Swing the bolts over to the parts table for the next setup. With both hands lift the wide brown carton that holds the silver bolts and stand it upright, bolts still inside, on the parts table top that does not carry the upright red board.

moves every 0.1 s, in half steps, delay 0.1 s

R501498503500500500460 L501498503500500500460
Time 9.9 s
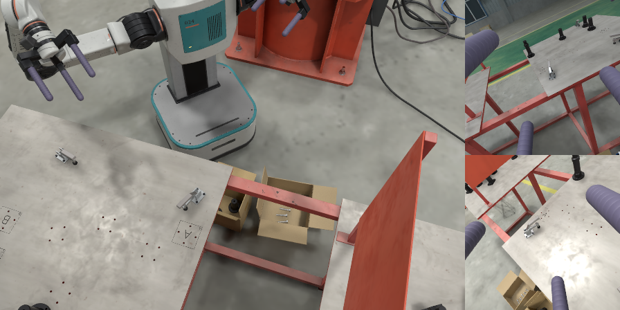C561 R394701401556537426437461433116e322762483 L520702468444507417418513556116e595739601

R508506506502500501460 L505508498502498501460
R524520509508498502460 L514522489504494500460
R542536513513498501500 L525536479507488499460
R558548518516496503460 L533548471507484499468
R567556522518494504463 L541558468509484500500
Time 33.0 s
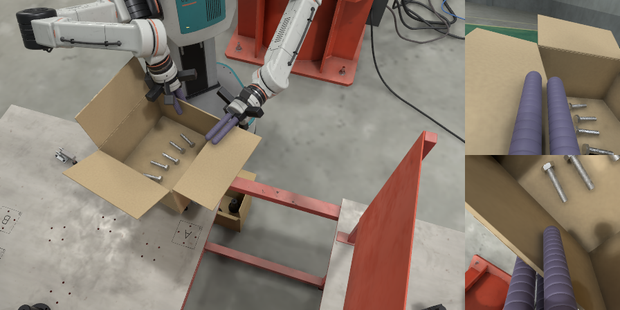C561 R451737410523596487448501415010e353703461 L472720372437503423428460557009e548699512

R410526472499502502500 L403526475
R412532475499502502500 L407532477e437542451
R422538477 L418538482499504502500e440544457
R434542481 L430540485e451552462
R449544486499502502500 L449546492e463550470
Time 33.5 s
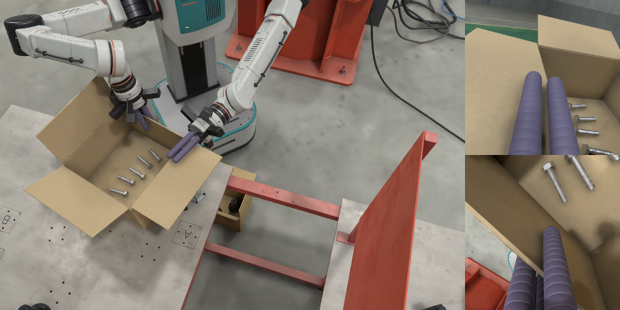C561 R429747403523596487447501415010e339715467 L449730364436503423429460558009e533709501

R464546492 L461546498e471544476
R479542497 L477542503e482540481
R489538499 L489538506e491536485
R497530501 L495530506e495530491
R499522502 L498522508e495522491
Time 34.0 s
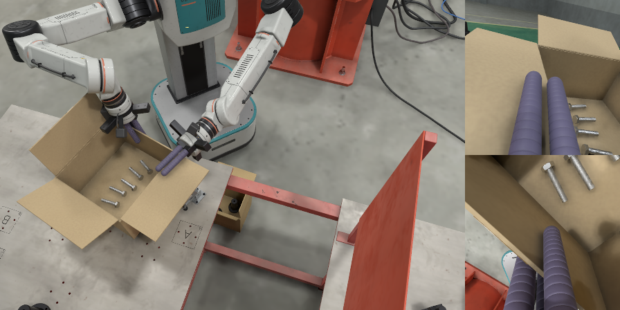C561 R423759401523596486446501416010e334722469 L443741363435502424429460558009e530718497

R500516504 L498516508e496516494
R501514503 L498514508e494510495
R501514503 L496510509e494508495
L494506508500502500500e493504497
Le494502499
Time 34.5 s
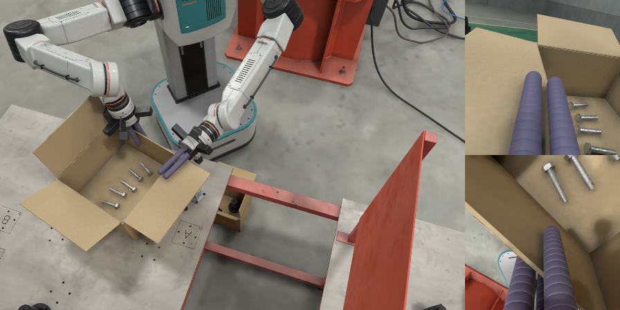C561 R423760401520597487446500416010e335722468 L444744363435501424430460559009e530721496

hold
R501512503498500495536 L494500508500502500537
hold
hold
hold
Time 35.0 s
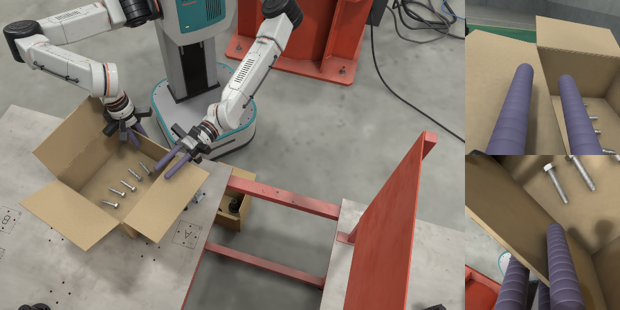C561 R423762401521597487446500416044e334723469 L443745363435502424430460559046e530721496

hold
R502494505 L501496507
R501494503 L503496508
R498484504 L510498516
R497468505 L521498527
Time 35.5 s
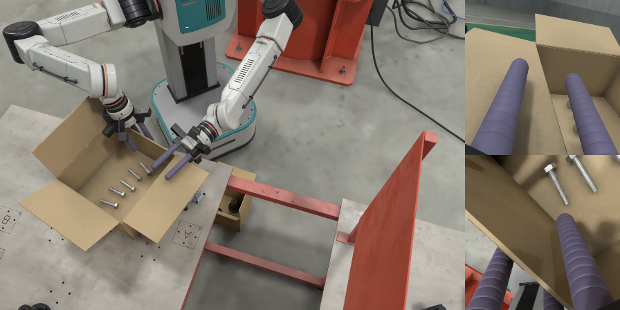C561 R423761401522596486446501416046e334723469 L443745364435502424430460559046e532720497

R497446507 L535496543
R494428508 L546494558e564482527
R493414510 L556494570e571472537
R491406509 L559492573
R490408508 L559486573
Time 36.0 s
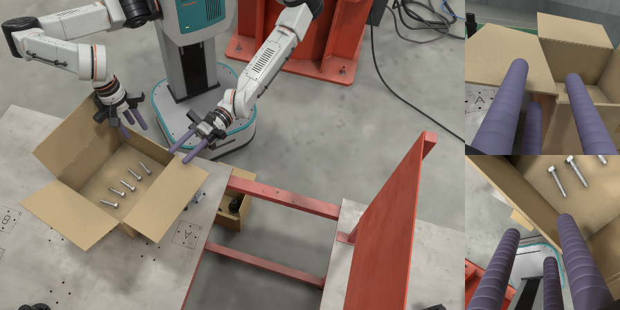C561 R421741402523596486446500416046e336716470 L457744379435501424430460559046e551714506

R490416508 L554482569
R492428507 L544478558
R496446505 L533476544
R498472504 L517484525
hold
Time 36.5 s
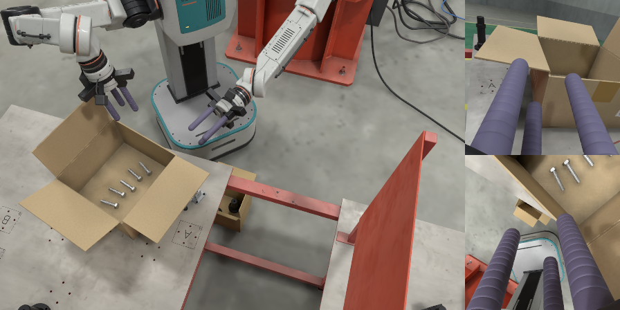C561 R419725404522596486446500416046e339708471 L467739392435501424430460559046e563707517

R499498502
hold
hold
hold
R503496503 L502498505
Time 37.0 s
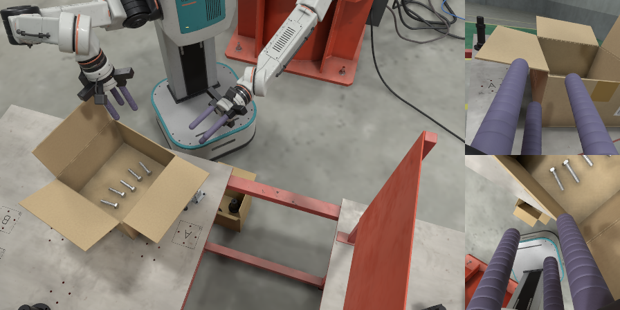C561 R419725404522596486446500416046e339708471 L467739392435502424430460559046e563708517

R504496506 L503498508
hold
hold
R501498503
L501498503
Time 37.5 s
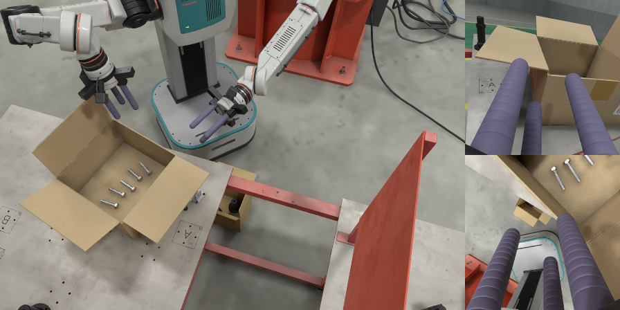C561 R419725404522596486446500416046e339708471 L468739392435502424430460559046e563707517

hold
hold
hold
hold
hold
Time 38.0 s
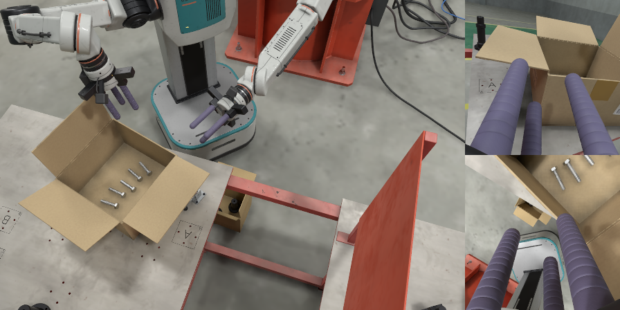C561 R419725404522596486446500416046e339708471 L468739392435502424430460559046e563708517

done
